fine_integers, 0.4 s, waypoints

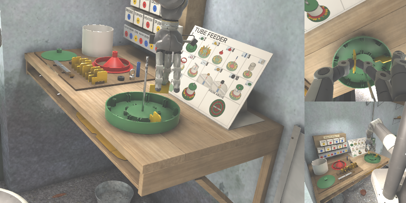R 764 52 976, 0 -8 -100, 10 -99 8, 0, tips 0 -14 175, 30 103 174, 0 9 177, -30 95 176. Camera 703 -1223 1433, 2 92 -40, 100 2 10
76438,5169,97612,30612,1605,-67,0,0,-1351,17489,3034,10263,17363,0,924,17744,-3034,9514,17604

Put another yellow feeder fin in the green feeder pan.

78918,-3516,95162,30078,-6072,-182,0,0,-367,17062,3034,10803,16995,0,-640,17016,-3034,9526,17608
